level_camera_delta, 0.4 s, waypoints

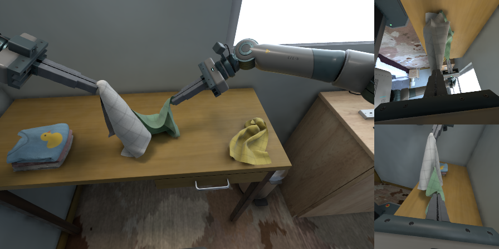R -36 409 465, -83 52 -19, -23 -1 97, 2. L -236 282 372, 83 55 6, -8 1 100, 2. Base. Head -5 49. Camera 1420, 0 75 66, 100 0 0

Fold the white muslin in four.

R564457477499507503498 L495501453499500505498 B500500500 E500500
